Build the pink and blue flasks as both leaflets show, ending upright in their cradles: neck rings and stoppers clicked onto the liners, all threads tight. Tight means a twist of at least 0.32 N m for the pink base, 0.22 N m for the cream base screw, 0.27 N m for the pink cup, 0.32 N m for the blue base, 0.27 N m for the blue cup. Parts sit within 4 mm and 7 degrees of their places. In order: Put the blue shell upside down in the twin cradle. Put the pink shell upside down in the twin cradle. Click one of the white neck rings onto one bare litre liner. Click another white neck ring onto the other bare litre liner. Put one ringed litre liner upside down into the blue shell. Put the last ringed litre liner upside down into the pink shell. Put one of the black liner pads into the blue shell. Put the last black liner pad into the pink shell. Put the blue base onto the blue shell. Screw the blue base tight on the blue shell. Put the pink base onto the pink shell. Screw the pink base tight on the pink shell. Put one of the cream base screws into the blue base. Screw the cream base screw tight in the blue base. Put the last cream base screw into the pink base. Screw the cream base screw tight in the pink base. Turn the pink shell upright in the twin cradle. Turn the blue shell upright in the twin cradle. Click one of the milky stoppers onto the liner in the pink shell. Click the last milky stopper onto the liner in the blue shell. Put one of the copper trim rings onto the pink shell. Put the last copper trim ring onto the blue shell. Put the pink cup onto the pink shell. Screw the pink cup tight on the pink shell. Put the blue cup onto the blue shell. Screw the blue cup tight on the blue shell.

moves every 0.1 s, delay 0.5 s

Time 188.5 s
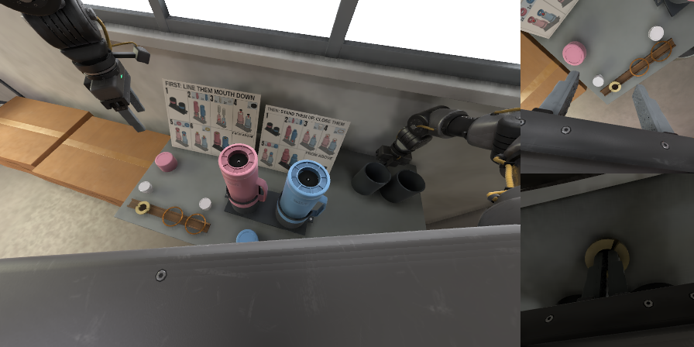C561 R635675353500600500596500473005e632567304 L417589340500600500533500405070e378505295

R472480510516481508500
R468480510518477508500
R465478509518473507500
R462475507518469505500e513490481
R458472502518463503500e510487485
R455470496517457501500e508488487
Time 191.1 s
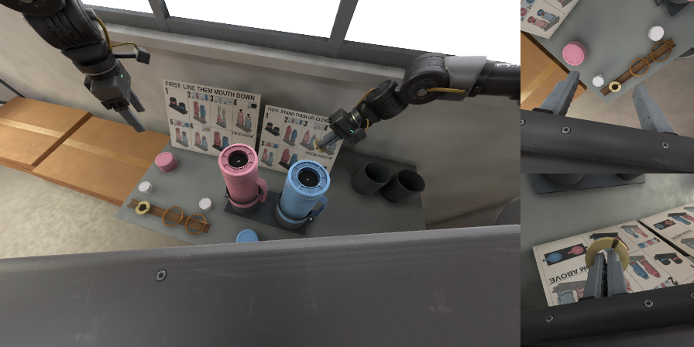C561 R548622344447585499416448513004e630539307 L417589340500600500533500405070e378505295

R465480504521455496500e453469513
R466480504520455495500
R466479504519455494500
R466479505518453493500
R468480505516453492500
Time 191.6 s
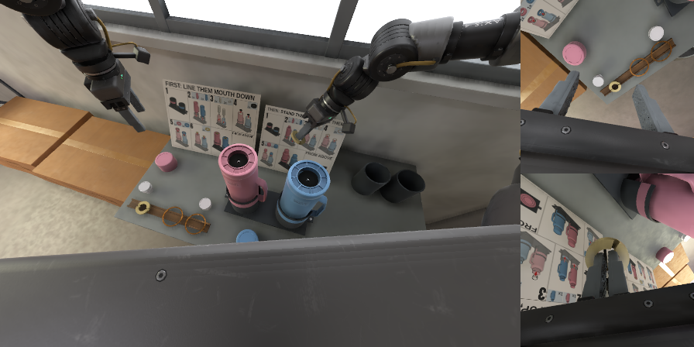C561 R528612346455589495437464431005e610526319 L417589340500600500533500405070e378505295

R469479505515453491500
R471479505513453490500e436469488
R473479505510454489500e434470482
R476481505508457488500e437476480
R481483504506463489500
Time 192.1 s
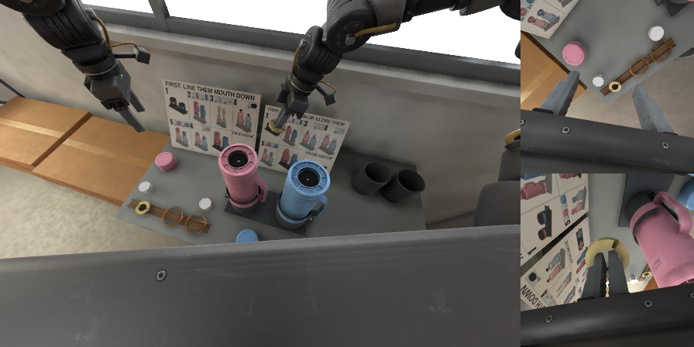C561 R510602348468595495510498400005e585511324 L417589340500600500533500405070e378505295

R487488503504473491500
R493492503502483494500
R497497502501492497500
hold
hold
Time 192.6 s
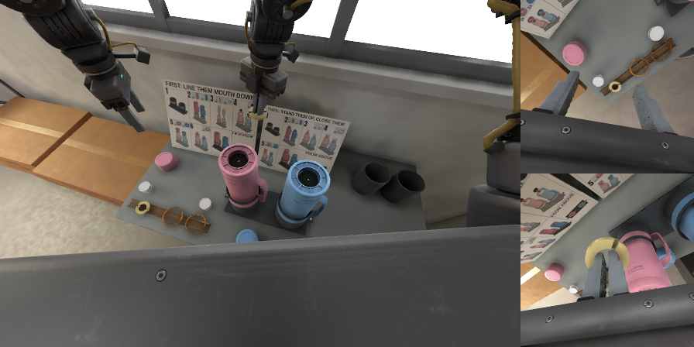C560 R496591351490599497580507440005e553496318 L417589340500600500533500405070e378505295

R501500500
hold
hold
B499500499
B498500497
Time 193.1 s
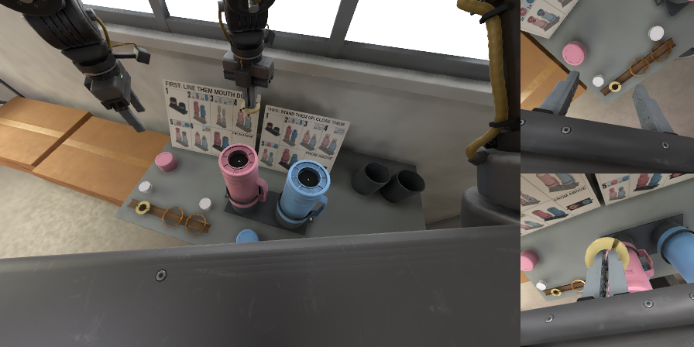C561 R492588352500600500594500465005e540493313 L417589340500600500533500405070e378505295

B496500495
B494500492
B493500490
B492500488
B491500487
B490500486
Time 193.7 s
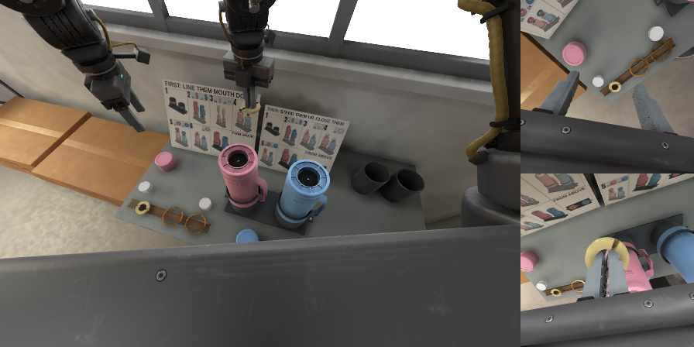C561 R492588352500600500594500465005e540493313 L417589340500600500533500405070e378505295

B489500486
B489500486
B489500486
B490500487
B490500488
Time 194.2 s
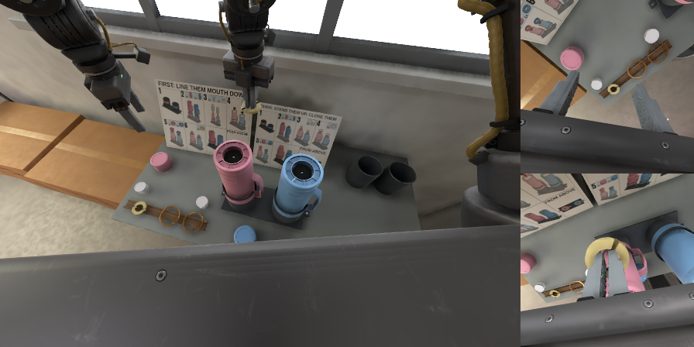C561 R492588352500600500594500465006e540493313 L417589340500600500533500406070e377505295

B492500489
B492500490
B494500492
B496500495
B498500497
